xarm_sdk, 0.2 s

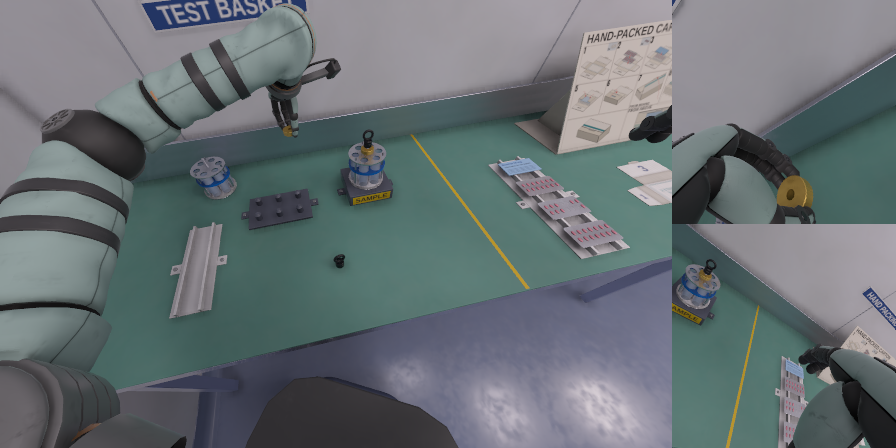R 377 -200 323, 0 0 -100, 100 0 0, 81, tips 13 -31 89, 18 110 90, 3 110 91. L 637 257 194, 1 0 -100, -64 -77 0, 24, tips 13 -20 105, 20 -55 105, 5 -57 105. Base. Camera 197 21 464, 57 19 -80, 24 -97 -6
right.set_servo_cartesian([377.2, -200.2, 323.4, -179.9, -0.1, 89.9])
right.set_gripper_position(850)
right.move_thumb(12.6, -31.3, 89.1)
right.move_index(17.6, 110.2, 89.9)
right.move_middle(3.2, 110.4, 90.7)
left.set_servo_cartesian([636.8, 257.4, 194.1, -180.0, -0.4, -39.6])
left.set_gripper_position(250)
left.move_thumb(13.0, -19.7, 104.5)
left.move_index(19.8, -55.4, 105.3)
left.move_middle(5.0, -56.6, 105.3)
base.move(0.0, 0.0, 0.0)

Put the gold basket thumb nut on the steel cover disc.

right.set_servo_cartesian([377.2, -200.0, 323.5, -179.9, 0.0, 89.9])
right.move_thumb(12.5, -31.4, 88.9)
right.move_index(17.6, 110.5, 89.6)
right.move_middle(3.3, 110.5, 90.3)
left.set_servo_cartesian([628.1, 309.7, 184.4, -179.7, 0.0, -30.1])
left.set_gripper_position(92)
left.move_thumb(13.9, -33.4, 101.5)
left.move_index(18.9, -48.8, 103.4)
left.move_middle(4.9, -49.8, 103.0)
base.move(0.1, 0.1, 0.0)
